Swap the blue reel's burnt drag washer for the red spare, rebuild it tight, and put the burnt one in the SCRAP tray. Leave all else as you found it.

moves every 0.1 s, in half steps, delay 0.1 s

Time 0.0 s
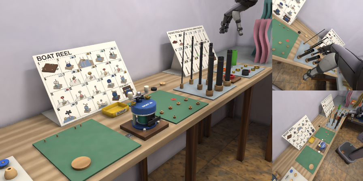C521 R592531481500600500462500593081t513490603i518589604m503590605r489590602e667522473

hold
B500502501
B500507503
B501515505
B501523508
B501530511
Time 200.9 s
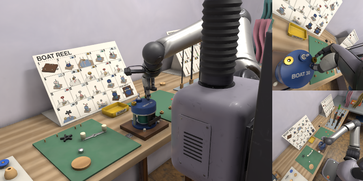C521 R507580450500600500492500600014t513521604i513557605m506537562r491534555e581518445

R499500498t500502500i500499500
Rt500509501i500491501
Rt500503500i500498500
Rt500501500i500499500
Rt500502499i500496499
Rt501507498i501491498m500500499
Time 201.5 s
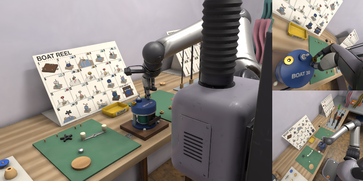C521 R508580450500600500491500600009t512524604i513554605m506537562r491534555e581518445

Rt501512497i502487497m500500497r500500498
Rt501512497i502487496
Rm500500497r500500497
Rm500500497
R499500498500496500500r500500498
R499500498500462500500m500500497r500500498
R499500498500420500500
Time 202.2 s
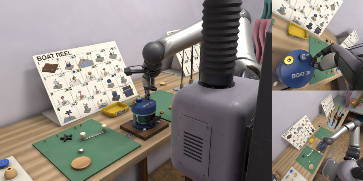C521 R507581450500600500490500599005t512527604i513552605m506537557r491534552e581519445

R499498498500388500500m500500497r500500498e606602507
R497498499500376500500
R497500499501372502500m500500498r500501498
R497500499501372502500
R497500499501370502500
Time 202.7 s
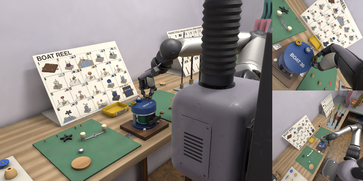C521 R507581450501600499419501559005t513527604i513552605m506537554r491534549e600537446

R495500498501370502500m500501499r500501499
R495500498501370502500
R496498497499372503500
R496498497499372503500
R496500497499370503500
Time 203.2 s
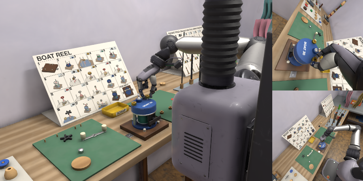C521 R507581450501600500406501467006t513527604i513552605m506538553r491535548e601543447

R496498497499370503500e412466533
R498498496499370503500
R497500495500370500500
R497500495500370500500
R498500496500372500500
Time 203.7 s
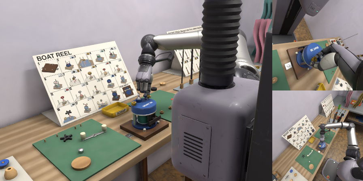C521 R507581450500600500475500403006t513527604i513552605m506538553r491535548e583535453

R498500496498378501500
R499498498500412500500
R499498498500452500500
hold
hold
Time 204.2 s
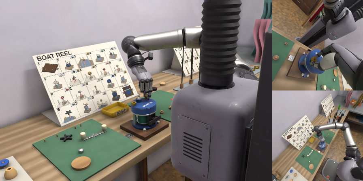C521 R507580449500600499541499409006t513527604i513551605m506538553r491535548e566532455

hold
hold
R499496498
R499492498
R499488498
R499486498
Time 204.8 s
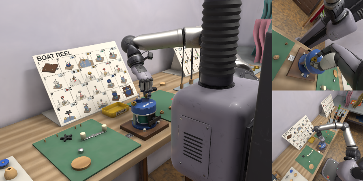C521 R507580449500600499542499409006t513527604i513551605m506538553r491535548e565531454

R501488497
hold
hold
hold
R499494498
R499488498
